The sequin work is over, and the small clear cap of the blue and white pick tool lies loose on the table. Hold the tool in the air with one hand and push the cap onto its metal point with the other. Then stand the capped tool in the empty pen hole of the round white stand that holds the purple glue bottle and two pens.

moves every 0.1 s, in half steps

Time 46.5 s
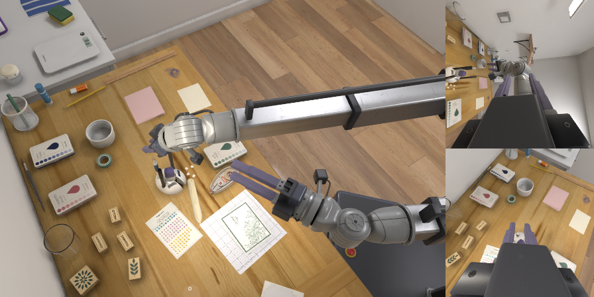C559 R447709374449579534554499584019e504660357 L502661331413501550500400502040e581660302

done
